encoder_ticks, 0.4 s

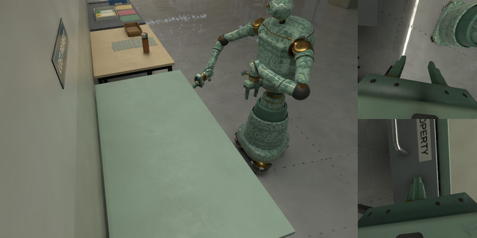R joints 65 43 -111 71 -75 -34 85, 610 -249 746, 83 44 -34, 30 15 94, 0. L joints 64 55 -63 132 118 -125 32, 367 226 912, 0 1 -100, -99 -14 0, 58. Torso joints 300. Base. Camera 1152 1365 1791, -20 -76 -63, -96 28 -3
2791,2542,790,2854,1189,1661,3016,0,2776,2678,1326,3548,3386,623,2416,58,300,0,0,2048

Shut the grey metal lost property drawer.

2794,2531,789,2833,1178,1665,3035,0,2777,2677,1326,3547,3386,622,2416,58,300,0,0,2048
